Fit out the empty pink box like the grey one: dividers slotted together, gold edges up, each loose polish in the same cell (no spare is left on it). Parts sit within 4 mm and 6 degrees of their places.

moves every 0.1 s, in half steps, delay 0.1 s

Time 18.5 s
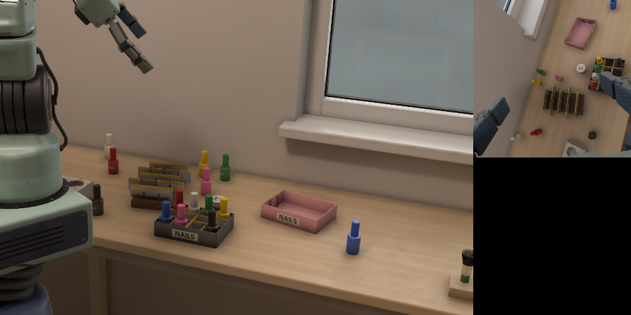C519 R456556581556573540523532408138e422467475

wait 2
R506502500501502501500
R516504498501506504500
R527506498503512506500
R535506498506516508500
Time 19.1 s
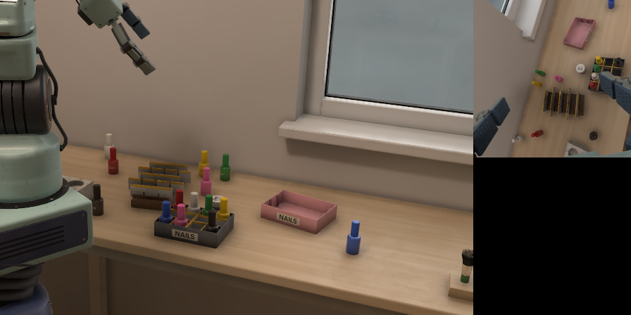C519 R458557580556574538519534408138e422467475

R544508495506520511500
R556508491509524514500
R568510491511528514500
R578510486513532515500
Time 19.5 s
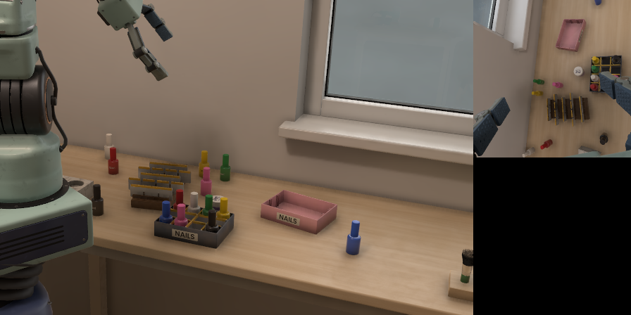C519 R469558579555577534500540408138e422467477

R587510482516536515500
R599508473520540517500
R606506469523544517500
R576510485529542519500
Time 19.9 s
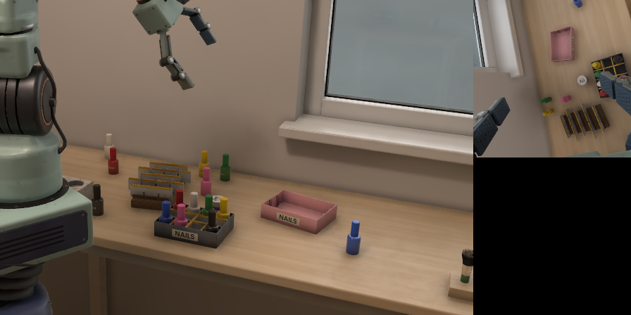C519 R489561574553580529470549419138e423467481

R526522514529534522500
R499500501500500500500
R496488490
hold
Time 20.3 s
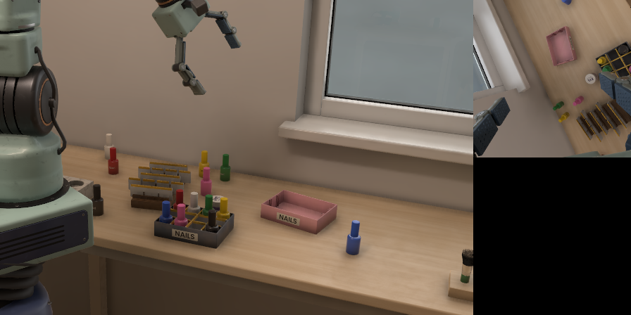C519 R495562574552581529457554427138e424467484

hold
hold
hold
hold
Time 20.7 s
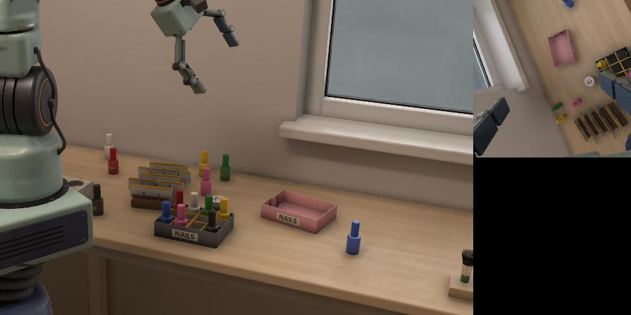C519 R495561573552580529458554427138e424467483

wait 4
R504514501494496500460
R511528503486492500460
R517542505477488500460e513506552
R520552505470484499460
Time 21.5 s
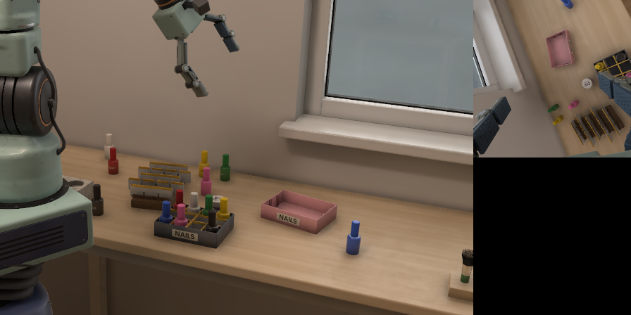C519 R496564573551582526460550423131e424468486

R526560505467482499460
R524564510467480499460
R521558507470480499460
R523556505470482499460
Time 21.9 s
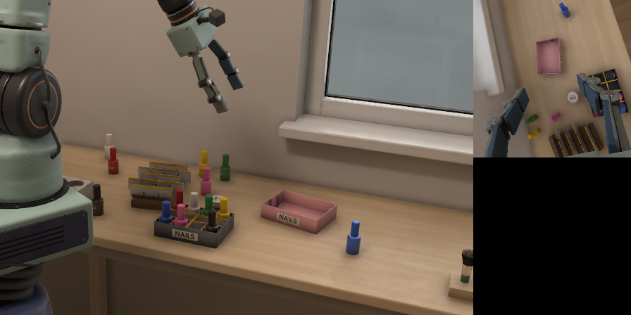C519 R501576575549586513471531409076e429470501

R523556505469482498469
R521556507470482499500
R518546504476486499500
R516534504482490499500
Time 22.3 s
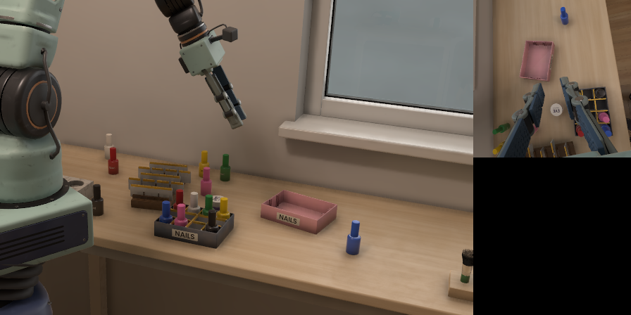C519 R505588576549587500484508402030e435476516

R507520501490492499500
hold
hold
hold
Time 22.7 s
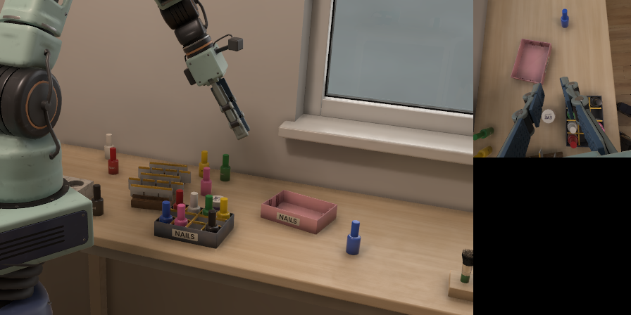C519 R508593577550587495490500401030e438480521

hold
R499502501497500500500
R490510504
R479520507493498501500
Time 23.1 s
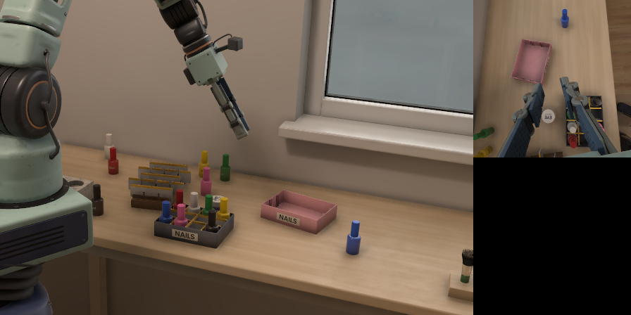C519 R507593577550587494490499401030e438480521

R469528509489498500500e512514522
R459538513486496500500e519520527
R452544515486496500500e520526531
R441548518484496502500e523532536
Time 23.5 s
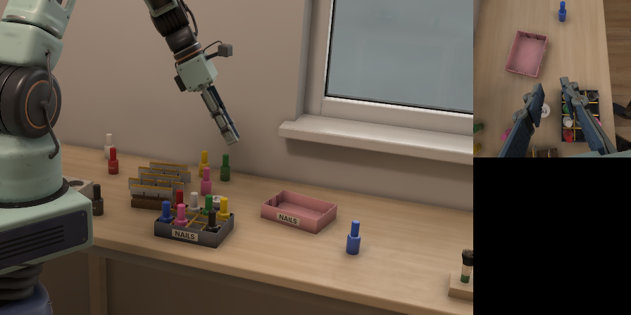C519 R501599579550586489492492401030e439483526

R434548519483494500500e527536538
R430546523486494500500e532540539
R425542525490494499500e534544536
R423538528493496499500e537548536
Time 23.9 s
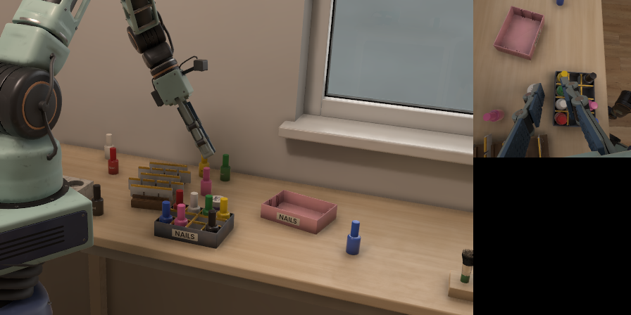C519 R487609583550584481496481402030e445490534

R424528532497496497500e537550533
R421520538501498499500e540552531
R428510539506500500500e540552525
R437500539508502500500e540552519
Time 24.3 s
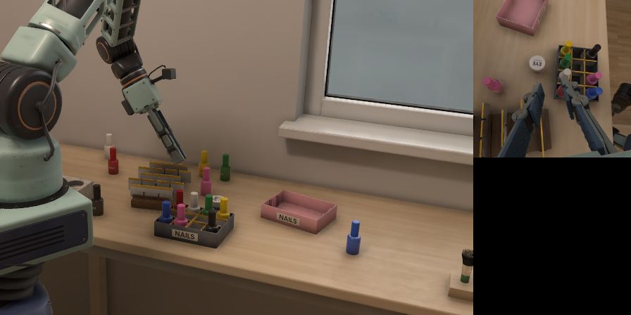C519 R470616591553583480498478403030e453501542

R441492537513504501500e541550515
R450486537516508501500e538548512
R461480534516510501500e534544508
R469478531516510501500e531540505
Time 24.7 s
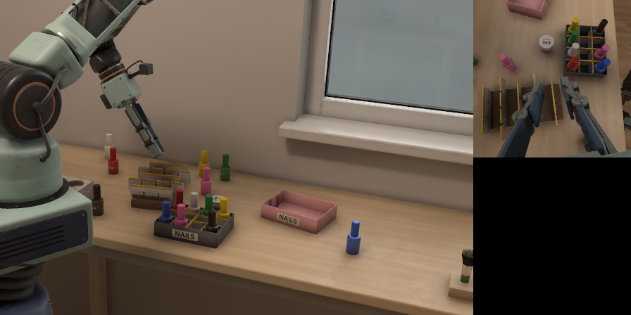C519 R457614599552584486495486401030e461512545

R479476524514510503500e525532503
R485478519513510501500e521526501
R492484514510508501500e516520501
R496490510e510514501
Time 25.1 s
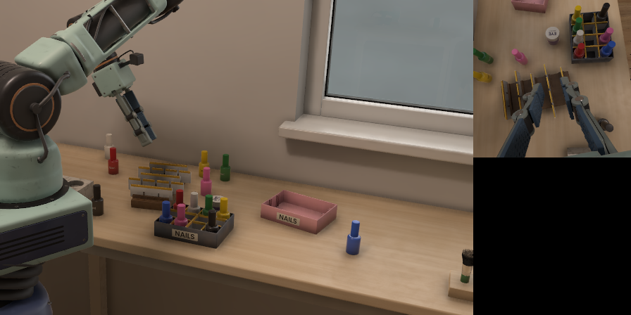C519 R452609605550586491487497401030e467520546

R499496504503502500500e504508501
hold
R499500499500500500500
hold
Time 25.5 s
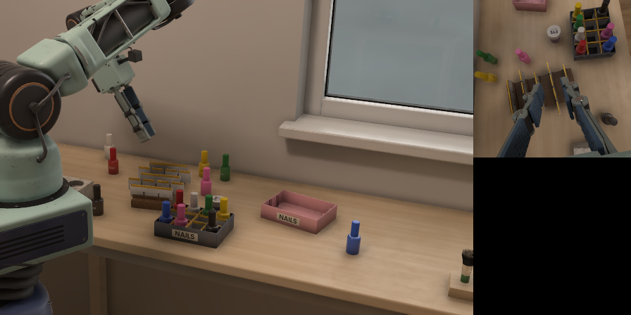C519 R452608606549587492484500401030e469522546

hold
R507518501
R513538504
R516548504
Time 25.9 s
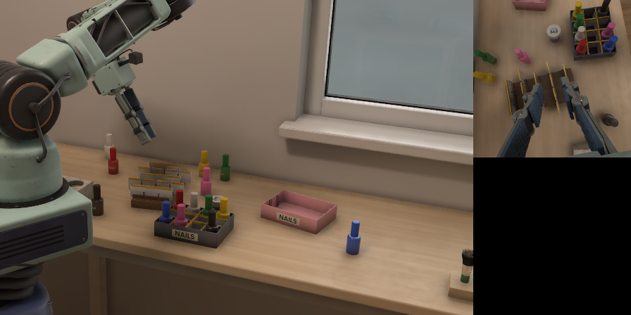C519 R453610606549587492484500401030e469522546

R513548504500498500500
R513548504e507528507
R511548503e510534507
R510550501
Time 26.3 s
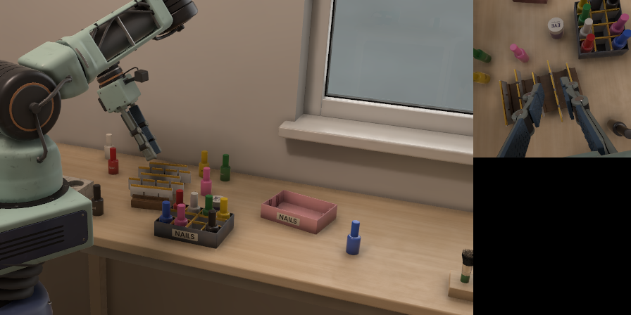C519 R455621607549587492485500401030e470527548

R507548501
R504550501
R503550500
R503544500e500528508
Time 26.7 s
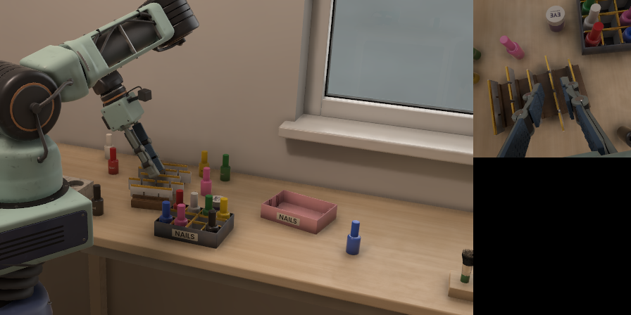C519 R457632608549587492485500401030e470534550

R501540499e501528507
R500524500e501518504
hold
hold
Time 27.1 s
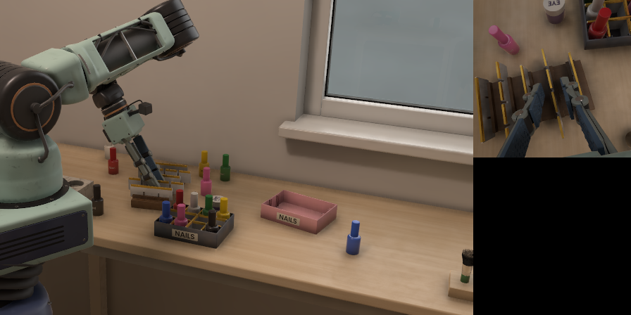C519 R457639608549587492485500401030e470539552

R500498500500500500470
hold
hold
hold
hold
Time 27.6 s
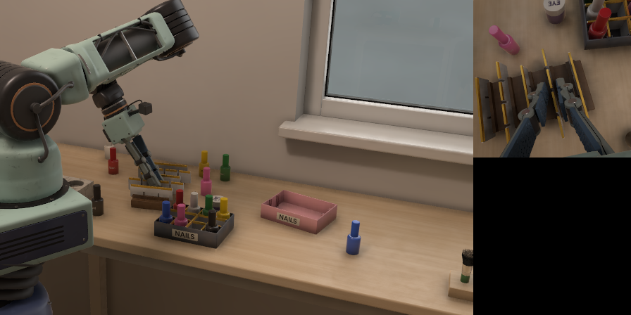C519 R457638608549587492485500401010e470539552

hold
hold
hold
R500498500
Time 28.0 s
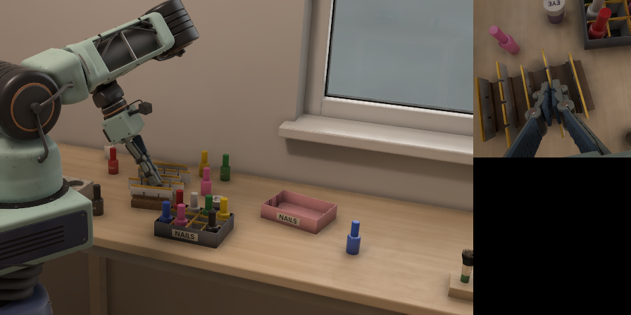C519 R457638608549587492485500401002e470539552

R500484500
R500466500
R500456500
R500458500
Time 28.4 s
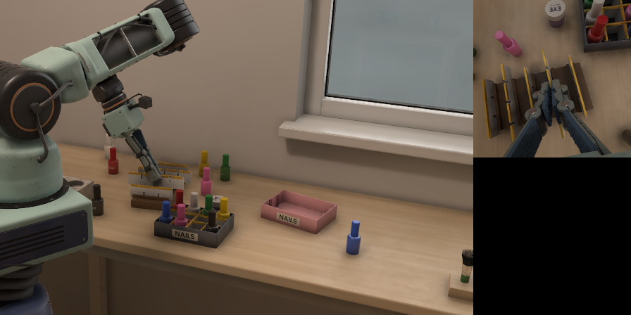C519 R457633608549587493485500401002e470537551

R500474500
hold
hold
R500500500
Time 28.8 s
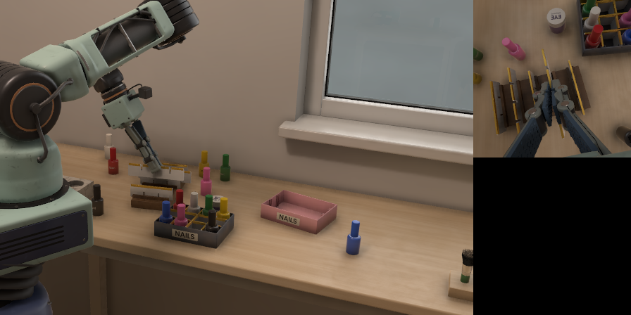C519 R457629608549587493485500401002e470533550

R501496499
R507480499500502500500e507494493
R517462497500506500500e511484486
R544456490500510500500e522476474
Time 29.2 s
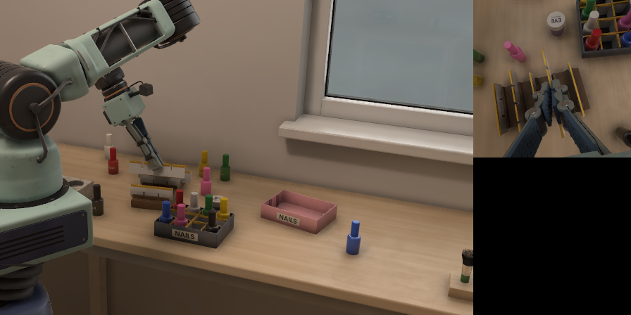C519 R458626607549587492484500401002e471532549

R572460484500512500500e533474463
R592474481500512500500e540480456
R597490478500512500500e541492458
R600496478500512500500e539496460
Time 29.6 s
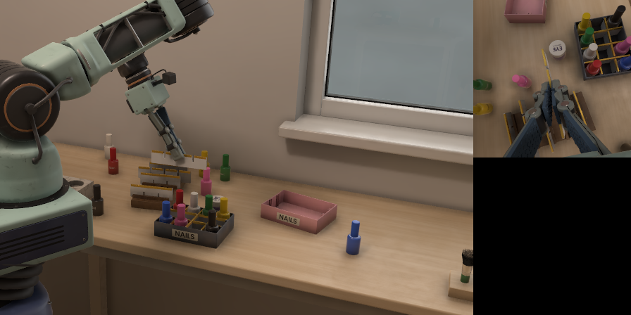C519 R474619604548587488476500403002e477527542

R600498478500512500500e536498460
R599500476500512500500e532502464
R600502478500514497500e529506467
R597502478500512497500e527506470
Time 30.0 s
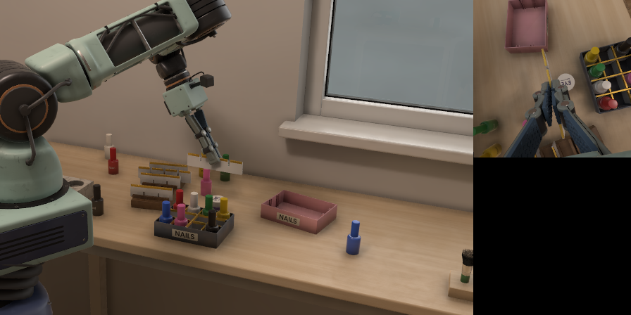C519 R496619598547587483467500406002e486527533

R602500476500512500500e525508471
R602500476500512500500e522508471
R599502476501512499500e520510477
R597504478501512499500e518514481
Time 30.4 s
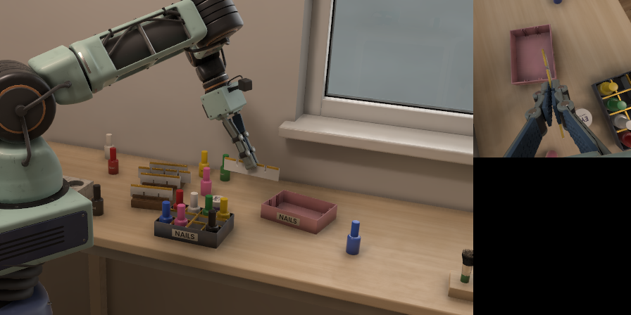C519 R518619593545587479458499409002e491529527

R594508478501512499500e518524487
R590524479500512497500
R576538482500512497500
R545542491501508499500
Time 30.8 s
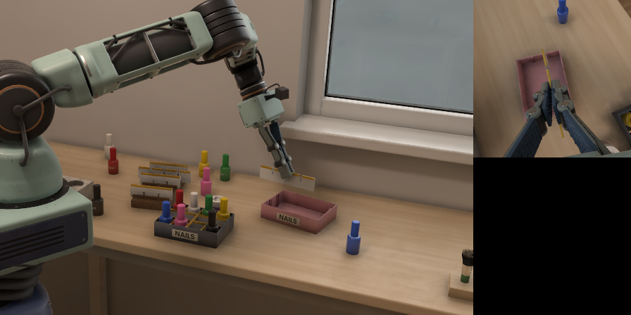C519 R538622588543587474449500414002e495534524

R521540495500504500500
R504524499499502499500
hold
hold
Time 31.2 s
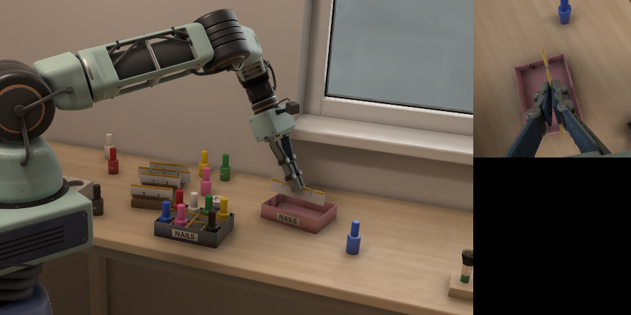C519 R542629587542586473446500416002e495540526

hold
R500510500503500500500
R500520500503498497500
R501526499
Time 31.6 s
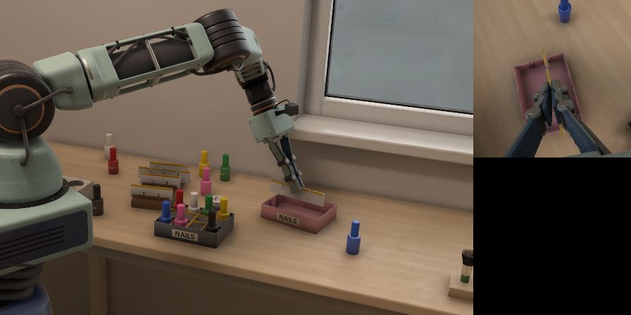C519 R542630587543587474446501416002e495540526

R500524500e504518499
R500524500
R500524500
R499524501
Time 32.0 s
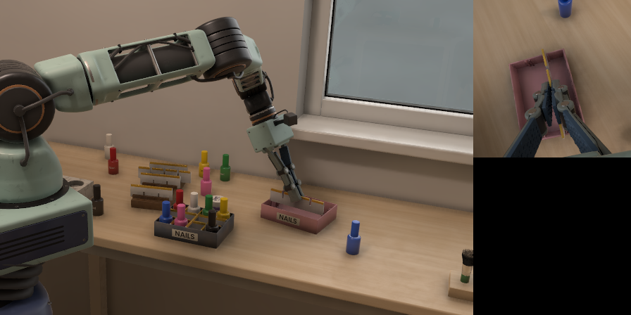C519 R542636587544586474447501415002e496543526

R499526501
R500526500
R501522499
hold
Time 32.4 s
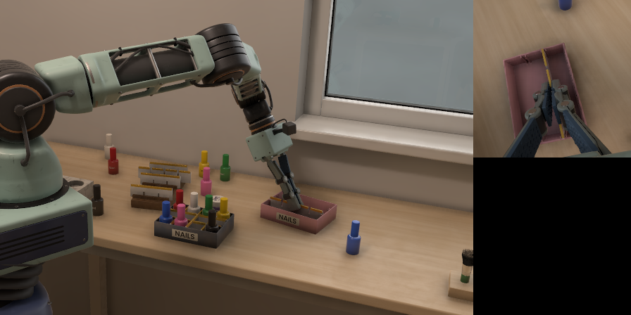C519 R542641587544586474447501415002e496546527

R500504500
hold
hold
R500500500500500500510
R500500500500500500509
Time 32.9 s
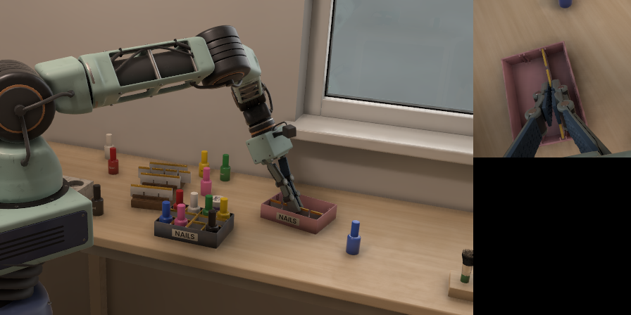C519 R542642587544586474447501415002e496547527

hold
hold
R500486500
R500464500
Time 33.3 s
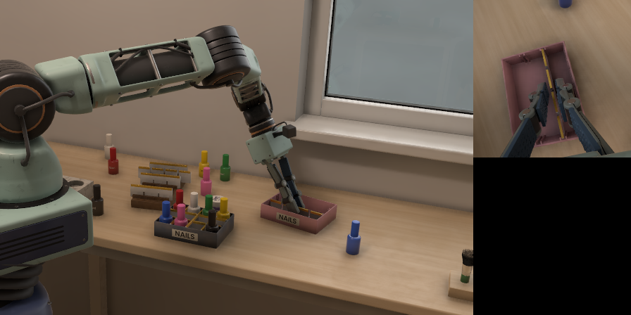C519 R542642587544586474447501415015e496547527

R489440506500496500515e501466487
R468424516500492500500
R442432528499488501500
R423454539499488501500
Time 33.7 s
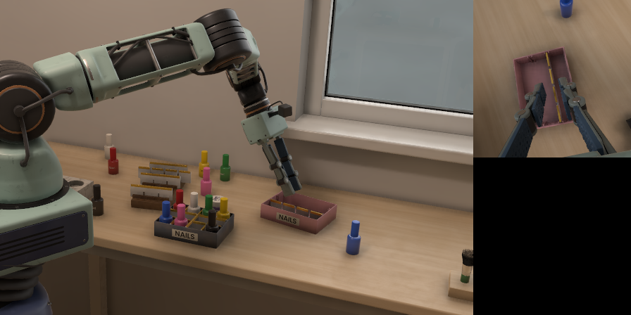C519 R538629589545586476451502413030e495540525

R407474546500488500500e478480526
R402490546499488499500e475492531
R403498545497488500500e469498540
R403500548499488501500e465500544
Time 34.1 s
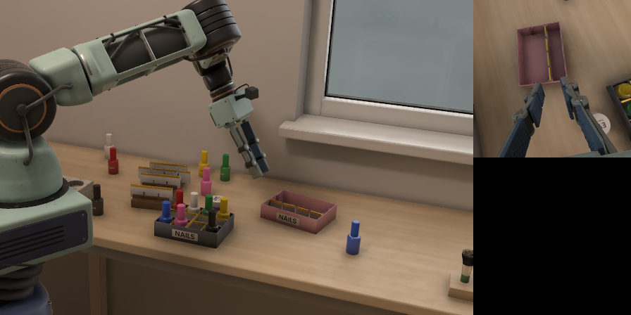C519 R518624599547586480459501409030e491534530

R403500548500486500500e464500543
R402500546500486500500e462506544
R402500546500488500500
R400502548499488501500
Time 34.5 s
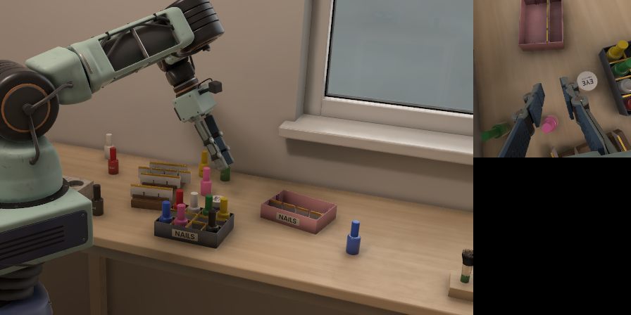C519 R496624610549586485469501405030e483534540

R403500548499488501500
R402500546500486500500e448512544
R403502545500486500500e448518542
R407506544500488500500e444518540
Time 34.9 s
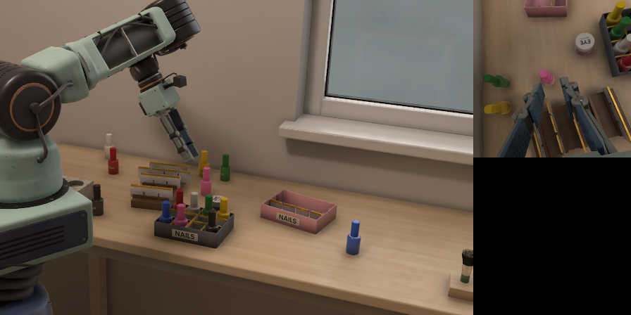C519 R475624620550586489478500402030e471536550

R424514538500490500500e448518536
R452526523500492500500e466518523
R476526513e483516512
Re496510504
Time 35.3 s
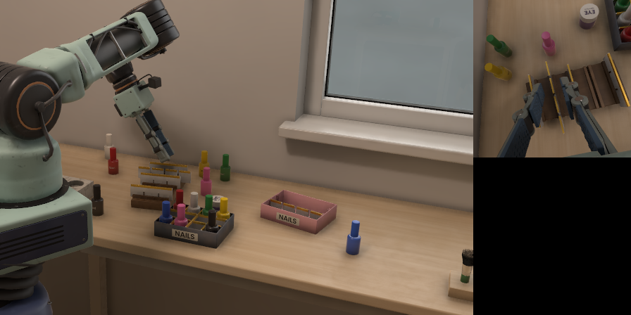C519 R461628627551586492485500401030e461540558

R497502500
hold
R500500500500498500500
hold
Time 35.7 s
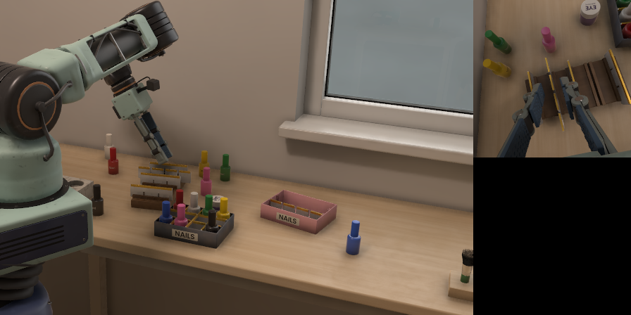C519 R460628627551586492485500401030e460541558

hold
R501518501
R503538503
R501548501
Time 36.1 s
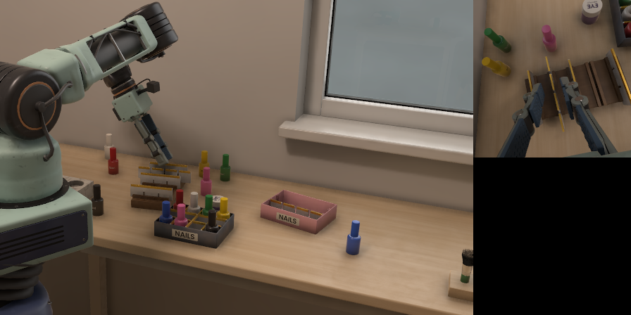C519 R460631628551586492486500401030e460542559

R501540499
R500524500
hold
hold
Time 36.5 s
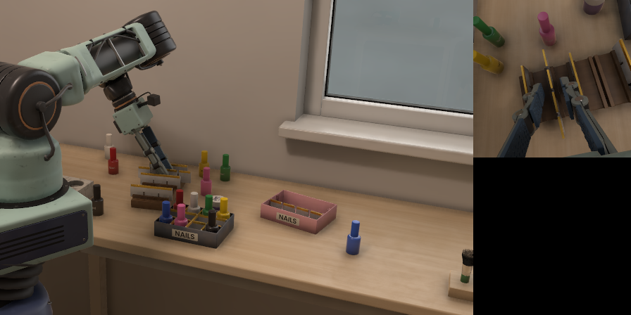C519 R460638628551586492485500401030e459546560

R500498500500498500470
hold
hold
hold
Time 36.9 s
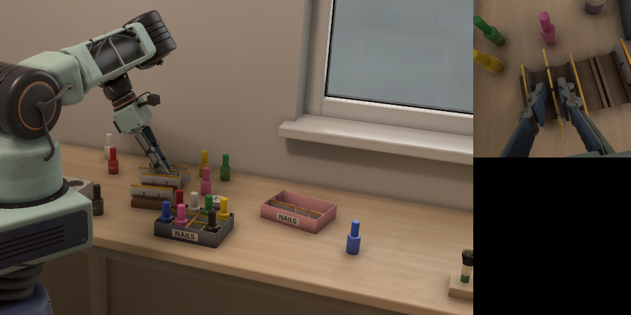C519 R460638628551586493486500401014e459546560

hold
hold
R500498500
R500484500e507498496
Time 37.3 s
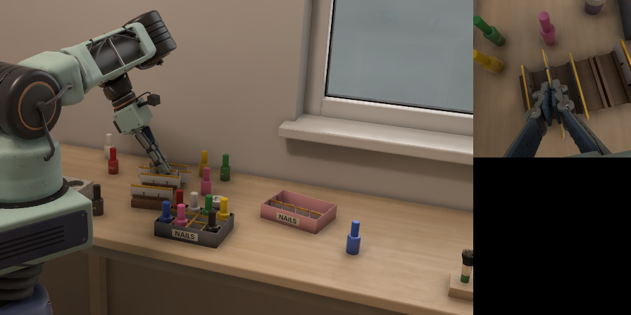C519 R460638628551586493486500401002e459546560

R500466500
R500456500
R500456500
R500474500
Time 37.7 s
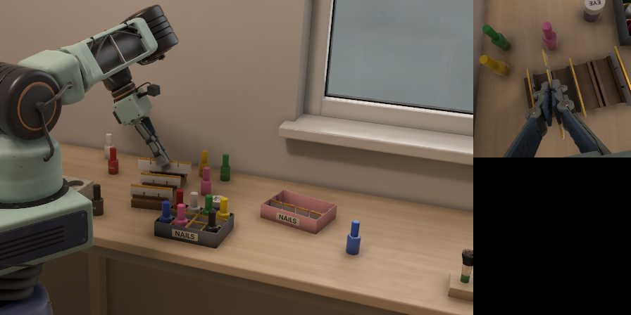C519 R460631628551586493486500401002e460543559

hold
hold
hold
R508478497500504500500
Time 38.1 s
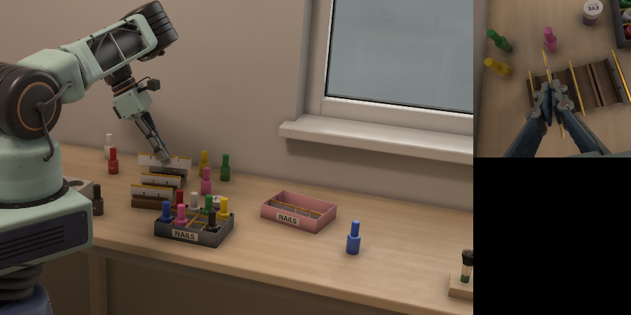C519 R460629628551586493486500401002e460541558

R521456493500506500500
R548452482501508501500
R575460472500512500500e549478464
R594476466499514501500
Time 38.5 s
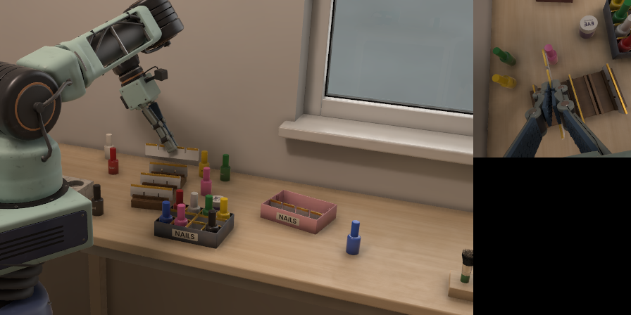C519 R467621625551586491482500402002e463536556

R600490463499512501500
R603498463500512500500
R600500463500512497500e545498463
R600500463500512497500e543504464
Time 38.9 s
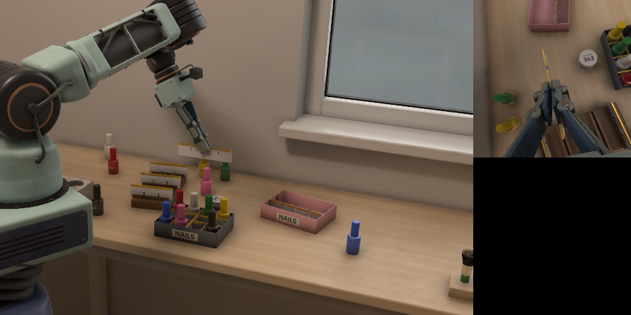C519 R489618617549586486472500404002e474533547

R601500462500512500500
R601500462500514500500
R600500463500512500500
R599500465501512499500e531510471
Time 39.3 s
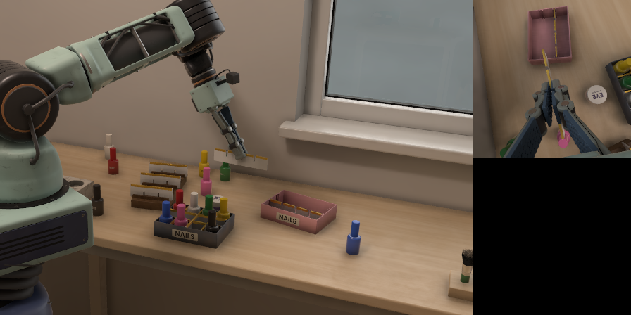C519 R511618608547586481463500407002e483534539

R600500463501512499500e531516471
R599506462499512499500
R597514463499512499500
R590532468501512499500
